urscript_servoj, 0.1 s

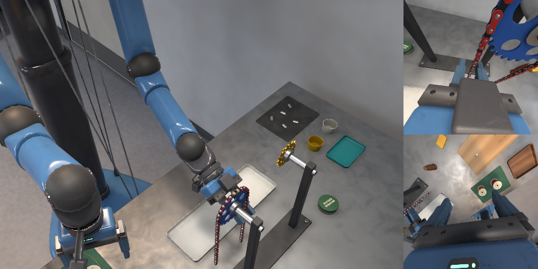R joints 0 47 69 0 -115 -157, 678 -215 295, 2 0 -100, -38 -92 -1, 94. L joints -11 18 71 -30 -33 35, 726 148 142, 87 10 -49, 12 -99 0, 26. Torso joints 817. Camera 1093 -289 1032, -54 43 -73, 63 78 0
servoj([-0.0020, 0.8277, 1.1979, -0.0003, -2.0050, -2.7487]) # right
rq_move(0) # right
servoj([-0.1979, 0.3067, 1.2406, -0.5243, -0.5695, 0.6110]) # left
rq_move(184) # left
set_torso([0.817])

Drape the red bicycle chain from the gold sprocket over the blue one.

servoj([-0.0020, 0.8265, 1.2011, -0.0003, -2.0067, -2.7487]) # right
servoj([-0.2035, 0.2799, 1.2910, -0.5142, -0.5925, 0.5987]) # left
